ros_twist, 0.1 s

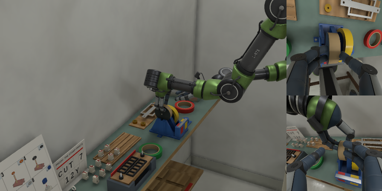R 521 121 215, 85 37 -37, 35 -93 -13, 39, tips 0 -29 145, 12 27 147, -12 27 147. L 595 131 153, 8 -28 -96, 1 -96 28, 21, tips 0 18 145, 12 -20 146, -12 -20 146. Base. Camera -216 1638 1074, 47 -76 -45, -86 -52 -2

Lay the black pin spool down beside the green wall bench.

right_twist: {linear: {x: 0.000, y: 0.000, z: 0.000}, angular: {x: 0.00, y: 0.00, z: 0.00}}
right_gripper: {position: 0.040}
right_thumb: {thumb_x: 0.000, thumb_y: 0.000, thumb_z: 0.000}
right_index: {index_x: 0.000, index_y: 0.000, index_z: 0.000}
right_middle: {middle_x: 0.000, middle_y: 0.000, middle_z: 0.000}
left_twist: {linear: {x: 0.000, y: -0.004, z: 0.147}, angular: {x: 0.18, y: 0.04, z: 0.01}}
left_gripper: {position: 0.007}
left_thumb: {thumb_x: 0.000, thumb_y: 0.000, thumb_z: 0.000}
left_index: {index_x: 0.000, index_y: 0.000, index_z: 0.000}
left_middle: {middle_x: 0.000, middle_y: 0.000, middle_z: 0.000}
cmd_vel: {linear: {x: 0.000, y: 0.000}, angular: {z: 0.00}}
